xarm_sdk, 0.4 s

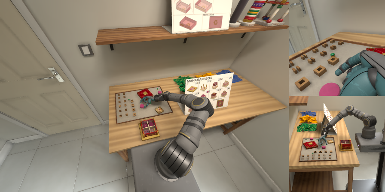R 511 37 42, -31 76 -57, 93 38 0, 35, tips 13 7 104, 13 72 105, 5 36 63. Base. Camera 16 140 715, 65 -15 -75, -23 -97 0
arm.set_servo_cartesian([511.4, 37.0, 42.3, 179.8, -55.0, 112.2])
arm.set_gripper_position(370)
arm.move_thumb(12.8, 6.5, 104.5)
arm.move_index(12.6, 72.0, 105.3)
arm.move_middle(5.5, 36.3, 62.7)
base.move(0.0, 0.0, 0.0)

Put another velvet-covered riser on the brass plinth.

arm.set_servo_cartesian([509.7, 41.6, 32.1, 179.9, -55.0, 112.2])
arm.set_gripper_position(299)
arm.move_thumb(12.8, 12.0, 104.5)
arm.move_index(12.6, 67.5, 105.3)
arm.move_middle(5.5, 36.3, 62.8)
